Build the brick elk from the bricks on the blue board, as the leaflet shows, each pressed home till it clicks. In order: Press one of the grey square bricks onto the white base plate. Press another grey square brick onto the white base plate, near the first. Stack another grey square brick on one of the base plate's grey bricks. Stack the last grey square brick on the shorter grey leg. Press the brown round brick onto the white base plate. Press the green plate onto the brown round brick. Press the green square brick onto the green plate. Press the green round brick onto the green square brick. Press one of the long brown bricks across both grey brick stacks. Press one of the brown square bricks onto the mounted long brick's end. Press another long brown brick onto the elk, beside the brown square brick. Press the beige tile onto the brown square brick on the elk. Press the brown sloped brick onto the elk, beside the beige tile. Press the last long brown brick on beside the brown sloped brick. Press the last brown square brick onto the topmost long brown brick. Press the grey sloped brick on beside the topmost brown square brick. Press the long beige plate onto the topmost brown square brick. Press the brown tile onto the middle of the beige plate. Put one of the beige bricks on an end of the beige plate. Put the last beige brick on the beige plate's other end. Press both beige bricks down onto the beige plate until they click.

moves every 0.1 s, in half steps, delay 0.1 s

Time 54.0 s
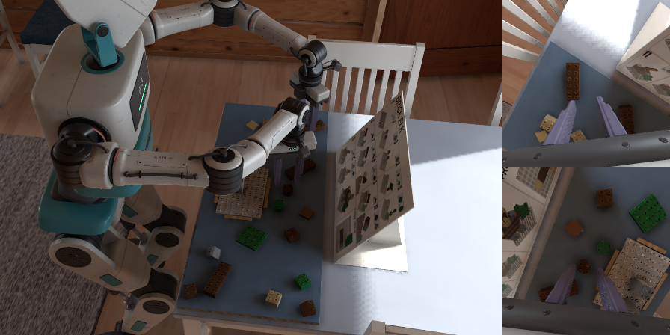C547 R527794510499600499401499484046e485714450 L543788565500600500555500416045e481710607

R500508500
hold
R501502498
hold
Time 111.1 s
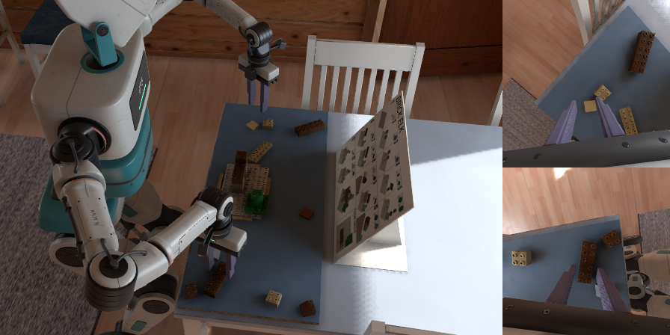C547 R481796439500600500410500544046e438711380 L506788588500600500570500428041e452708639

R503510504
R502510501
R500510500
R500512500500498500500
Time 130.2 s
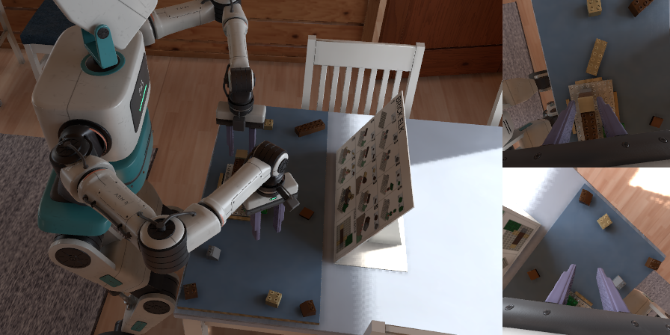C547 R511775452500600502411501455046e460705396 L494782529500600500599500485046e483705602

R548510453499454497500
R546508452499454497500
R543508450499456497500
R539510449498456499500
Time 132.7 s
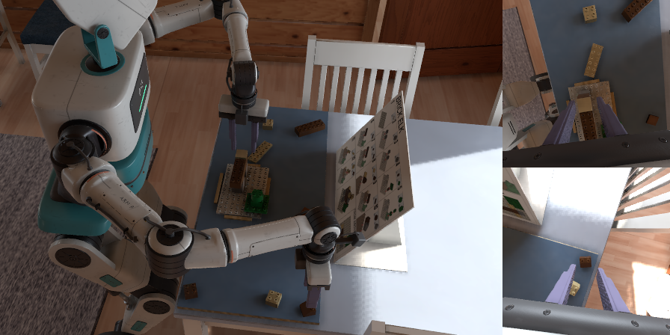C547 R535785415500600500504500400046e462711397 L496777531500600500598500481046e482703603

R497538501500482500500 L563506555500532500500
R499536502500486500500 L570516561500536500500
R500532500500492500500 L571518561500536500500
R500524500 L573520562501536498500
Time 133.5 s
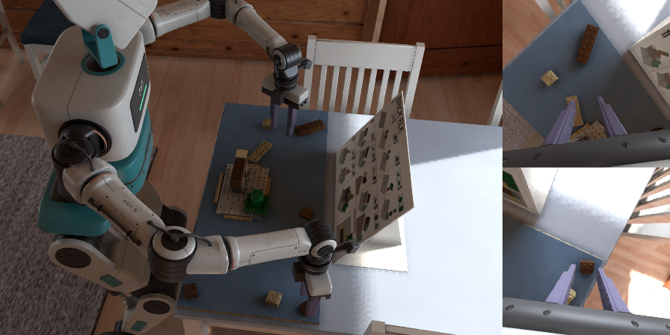C547 R535796416500600500516500401046e463716398 L526783556499600500577501436046e478708613

L573520562501538498500
L574520561501538498500
L572518560499536497500
L566520554499532497500
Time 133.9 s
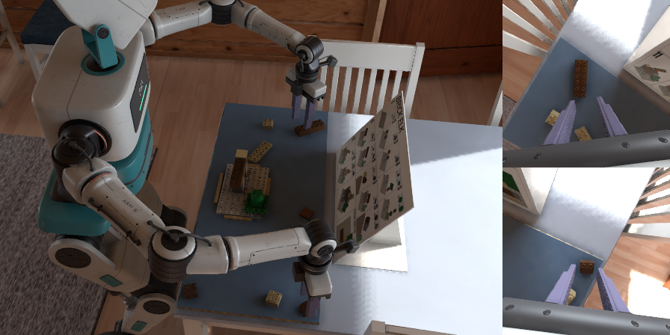C547 R535796416500600500516500401046e463716398 L544788572499600499553500415046e480712609

L557522547501528498500
L538526530501520498500
L522530514501512498500
L510524503
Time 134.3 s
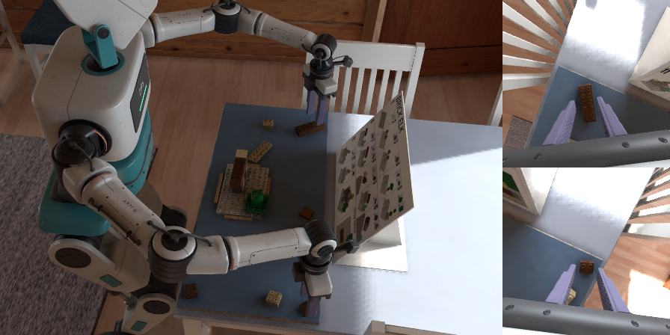C547 R535796416500600500516500401046e463716398 L553794579499600499540500408046e483716603

L503516499
L503508499
hold
L500500500
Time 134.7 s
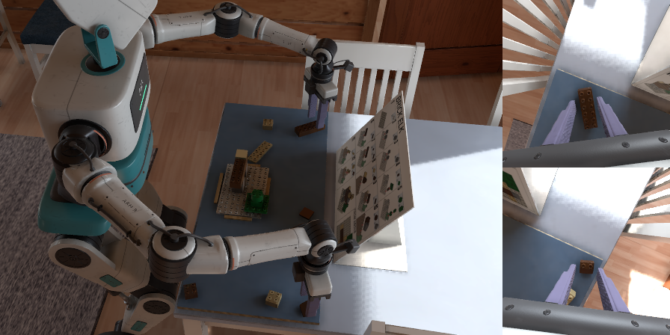C547 R535796416500600500516500401046e463716398 L553796579499600500539500408046e483717602

hold
hold
R501504498
R501508498
R500512500
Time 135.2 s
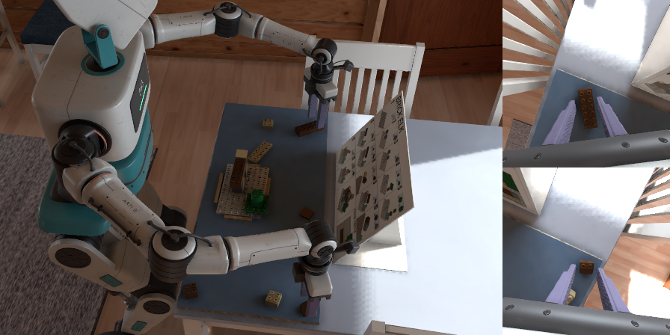C547 R535796416500600500516500401046e463716398 L553796579500600500539500408046e483717602

R500512500
R500512500
R500512500
R500510500
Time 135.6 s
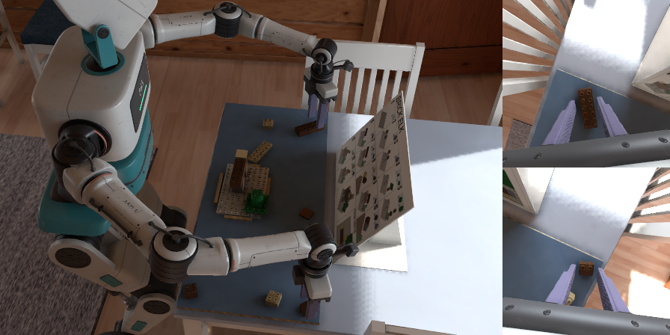C547 R535799416500600500516500401046e463717398 L553796579500600500539500408046e483717602

R500510500
R500510500
R500510500
R500506500
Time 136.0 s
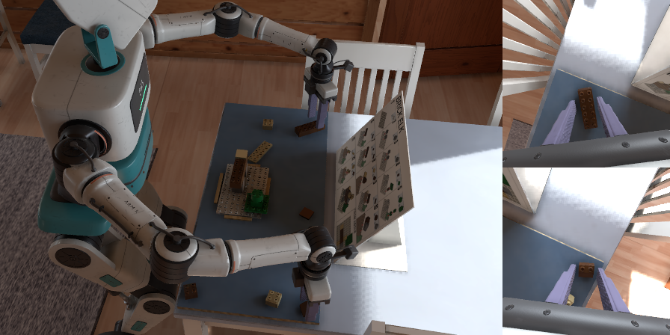C547 R535801416500600500516500401046e463718399 L553796579500600500539500408046e483717602

R500504500
R500502500500500500460
R500502500500500500460
R500500500500500500460
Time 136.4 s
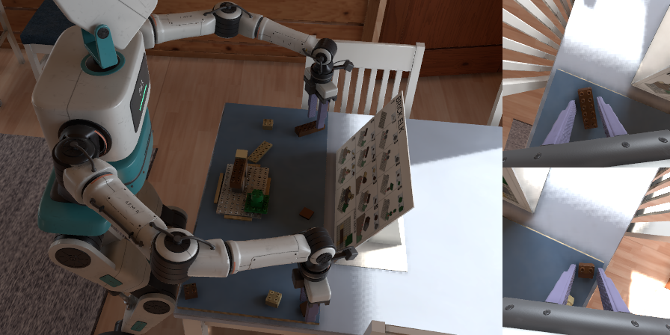C547 R535802416500600500516500401046e463718399 L553796579500600500539500408046e483717602

R500500500500500500460
hold
hold
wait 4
R499484502
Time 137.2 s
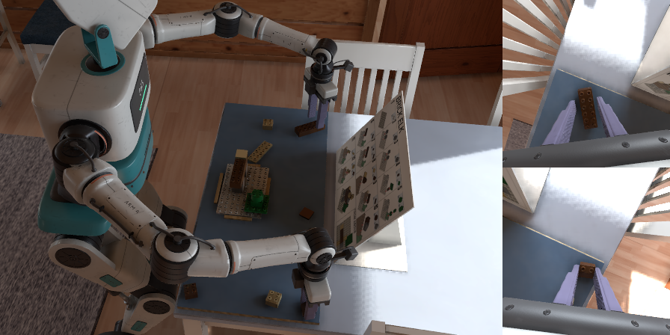C547 R535802416500600500516500401031e463719399 L553796579500600500539500408046e483717602

R499468506500502500500
R493464521500510500500
R484466537500518500500
R479474552500528500500
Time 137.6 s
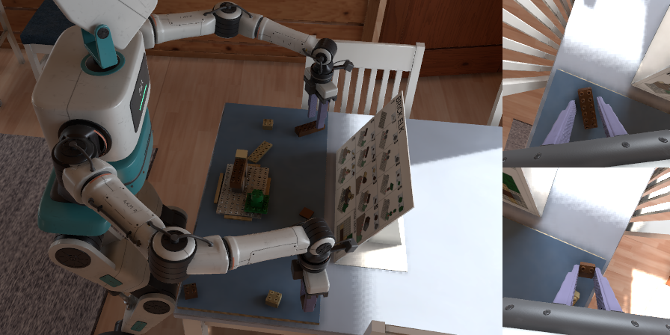C547 R534796419500600500511500401031e463716398 L553796579500600500539500408046e483717602

R475480564502534501500
R472482569502534501500e504486502
R471482571502536501500
R471484571502536501500
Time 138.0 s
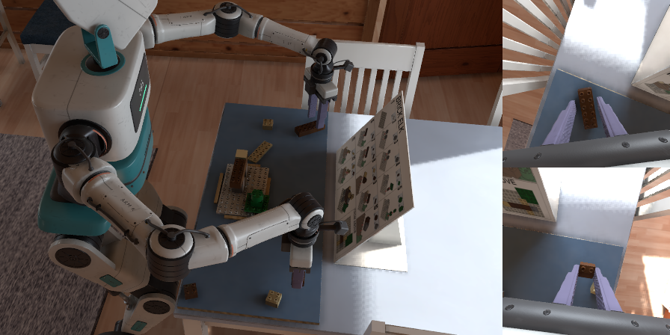C547 R528791432500600500487500401031e462713397 L553796579500600500539500408046e483717602

R473484572502536501500
R473482572502538501500
R471482571502538501500
R471484571500536500500
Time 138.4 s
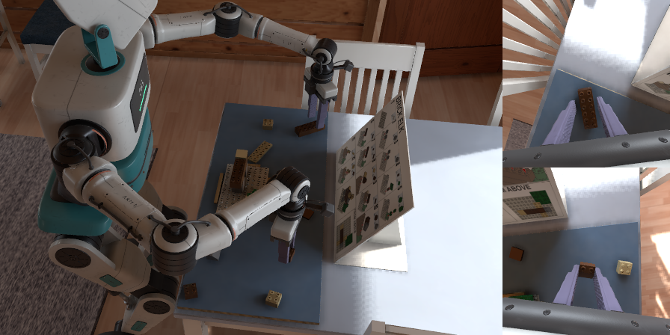C547 R522787448500600500460500409031e464712399 L553796579500600500539500408046e483717602

R473484570500536500500
R473482572501536503500
R471482571501538503500
R473484572502538501500e522486530 Le500498500
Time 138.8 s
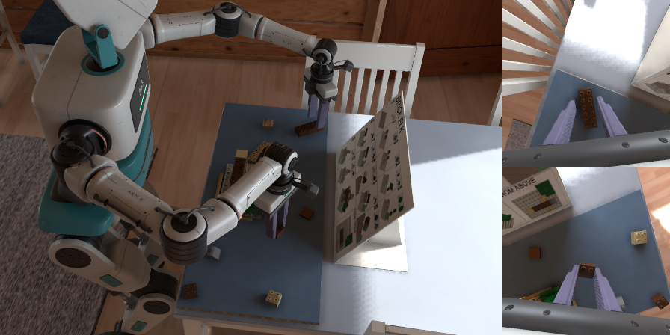C547 R515784464500600500436500423031e468711404 L553796579500600500539500408046e483717602

R473484570501536498500
R472482569500536500500
R471484571502536501500
R473484572502536501500
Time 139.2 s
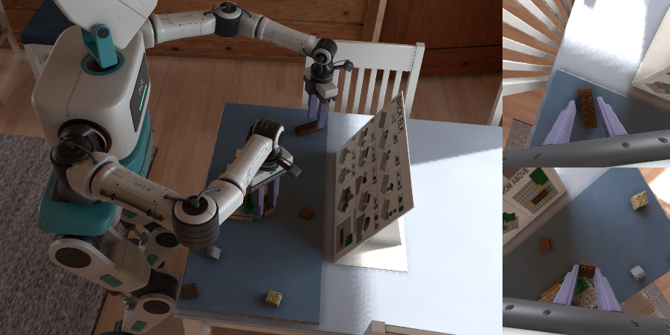C547 R508780481500600500416500446031e475708414 L553796579500600500539500408046e483716602

R473484572500538500500
R471486571500538500500
R471488571502536501500
R473488572502536501500
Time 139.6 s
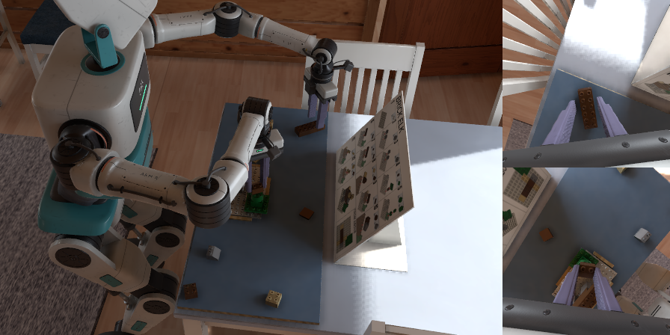C547 R502776497500600500404500471031e480706425 L553796579500600500539500408046e483716602

R473488570502536501500
R472490569500536500500
R473490567501536498500
R477494560501532498500
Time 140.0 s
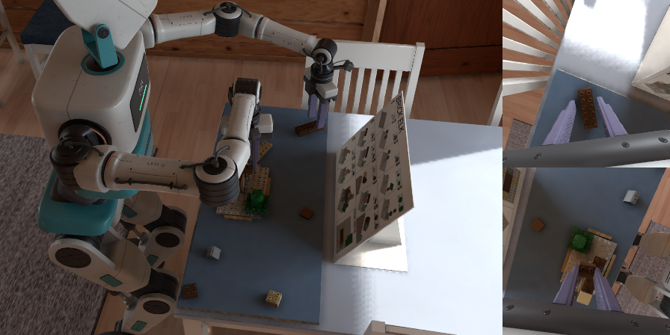C547 R496774512500600500400500499031e483704438 L553796579500600500539500408046e483716602

R481498551502526501500
R487510536502518501500e503498531
R490522522500510500500
R497522510500506500500
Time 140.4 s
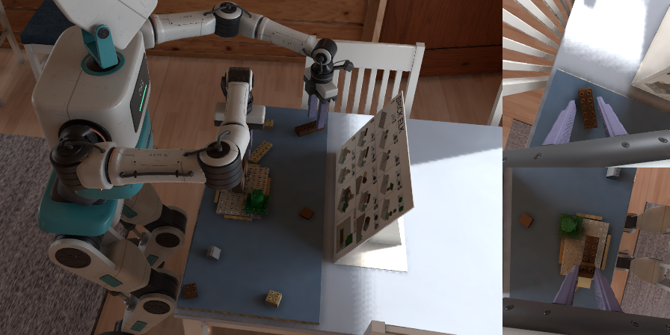C547 R493776520500600500401500513031e484704445 L553796579500600500539500408046e483717602

R498516504
R500508500
hold
hold
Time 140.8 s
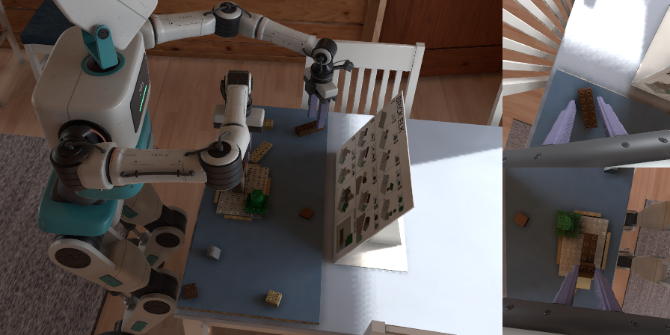C547 R492778521500600500401500514031e484705446 L553796579500600500539500408046e483717602

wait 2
R502502501
R502506501
R501508503
R499508502
hold
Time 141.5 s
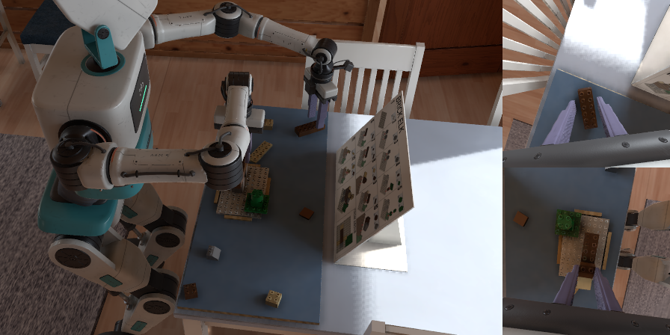C547 R493779521500600500401500514031e484706446 L553796579500600500539500408046e483717602

R500502500
R502502501
hold
R500502500
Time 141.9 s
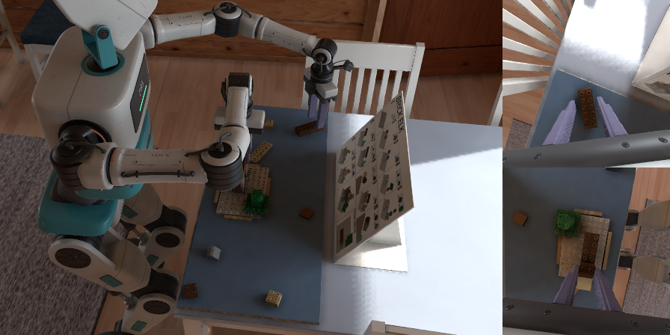C547 R493780521500600500401500514031e485706446 L553796579500600500539500408046e483717602

R500504500
R500508500
R498514499
R498518499
R498522499
R498524499
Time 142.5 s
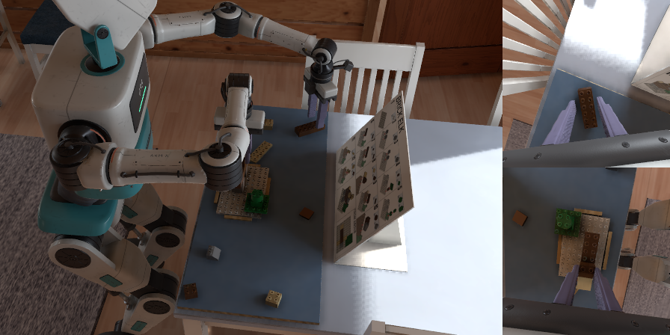C547 R493780521500600501401500514031e485707446 L553796579500600500539500408046e483717602

hold
hold
R500508500
R500502500500500500515
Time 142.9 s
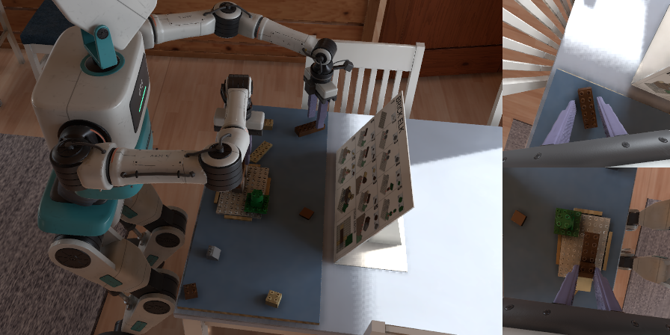C547 R493781521500600500401500514031e485707446 L553796579500600500539500408046e483717602

hold
hold
hold
hold
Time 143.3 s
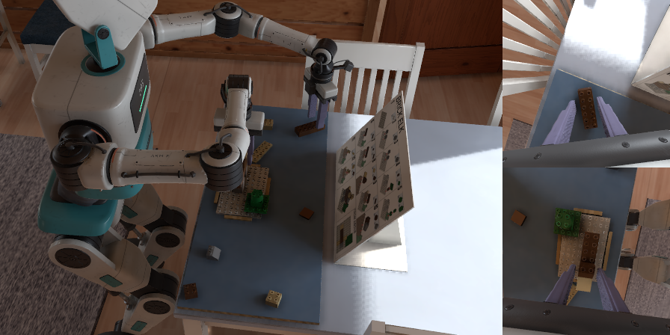C547 R493782521500600500401500514046e485707446 L553796579500600500539500408046e483717602

hold
R500484500
R499470497
R497460489
R494458478500498500500
